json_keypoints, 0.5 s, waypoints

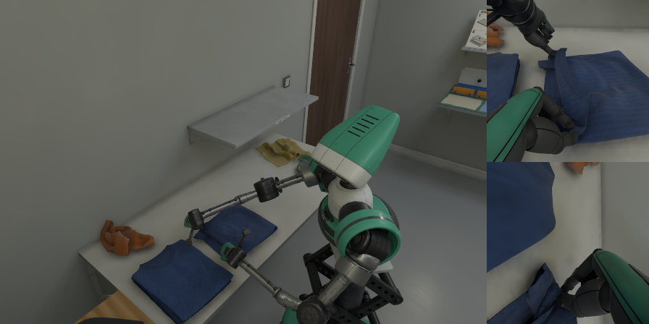R 619 -260 43, -45 -47 -76, 84 -51 -18, 0, tips 16 37 126, 16 53 126, 6 45 63, -10 43 56, -22 42 51. L 443 -92 43, -44 -47 -76, -78 63 6, 0, tips 14 -39 125, 16 -54 126, 6 -45 63, -10 -43 56, -22 -42 51. Base. Camera 457 976 1170, -3 -85 -53, -100 5 -2
{"right": {"points": [673.2, -203.2, 133.7, 610.9, -254.9, 44.6, 627.7, -265.1, 41.0], "thumb": [15.8, 37.1, 125.6], "index": [16.4, 53.2, 126.1], "middle": [6.5, 44.9, 62.9], "ring": [-10.1, 43.1, 56.1], "little": [-21.8, 41.5, 50.9]}, "left": {"points": [496.1, -35.2, 135.0, 435.4, -85.3, 43.8, 450.9, -97.9, 42.6], "thumb": [13.8, -38.6, 125.4], "index": [16.5, -53.7, 126.3], "middle": [6.4, -44.8, 63.1], "ring": [-10.0, -43.0, 56.0], "little": [-21.8, -41.7, 51.2]}, "base": [0.0, 0.0, 0.000]}

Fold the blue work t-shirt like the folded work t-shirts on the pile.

{"right": {"points": [673.5, -203.5, 134.2, 597.9, -247.2, 47.9, 641.2, -273.4, 38.7], "thumb": [15.0, 15.8, 124.5], "index": [15.3, 77.4, 125.0], "middle": [6.5, 43.9, 72.9], "ring": [-9.9, 40.0, 63.1], "little": [-21.4, 39.5, 58.2]}, "left": {"points": [495.8, -35.7, 135.7, 423.1, -76.0, 45.5, 462.7, -108.1, 42.4], "thumb": [14.9, -16.4, 124.4], "index": [14.4, -78.5, 125.1], "middle": [6.4, -43.4, 73.5], "ring": [-9.8, -40.4, 63.2], "little": [-21.2, -38.7, 56.8]}, "base": [0.1, 0.1, 0.000]}
